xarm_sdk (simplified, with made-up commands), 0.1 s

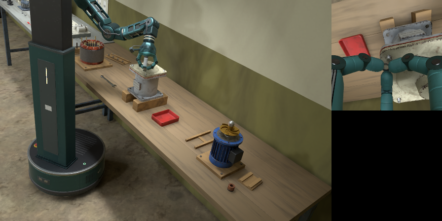R -13 -530 255, 0 0 -100, 96 29 0, 10, tips 0 -14 137, 10 6 135, -12 7 136. Base. Camera -1539 -1151 986, 82 25 -51, 37 -92 13
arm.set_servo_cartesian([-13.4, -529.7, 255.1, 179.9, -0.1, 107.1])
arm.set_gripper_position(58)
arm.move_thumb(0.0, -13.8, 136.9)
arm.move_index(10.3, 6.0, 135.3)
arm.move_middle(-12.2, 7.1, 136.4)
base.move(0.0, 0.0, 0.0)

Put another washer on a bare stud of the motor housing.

arm.set_servo_cartesian([-11.5, -528.9, 249.4, 179.9, -0.1, 107.1])
arm.set_gripper_position(0)
arm.move_thumb(0.0, -9.8, 133.2)
arm.move_index(7.3, 3.0, 132.9)
arm.move_middle(-8.2, 2.6, 132.7)
